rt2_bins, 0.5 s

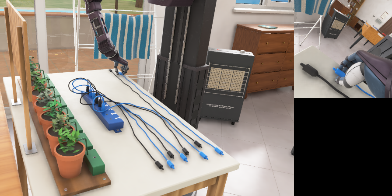R 44 -303 13, -9 -10 -99, -96 26 6, 18, tips 13 24 104, 20 55 105, 5 55 105, -9 34 55, -18 33 49. Base. Camera 1025 857 536, -66 -63 -40, -72 69 9

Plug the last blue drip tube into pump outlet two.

0 128 128 128 128 128 128 223 128 132 128 128 125 128 128 125 128 128 128 128 128 128 128 128 128 128
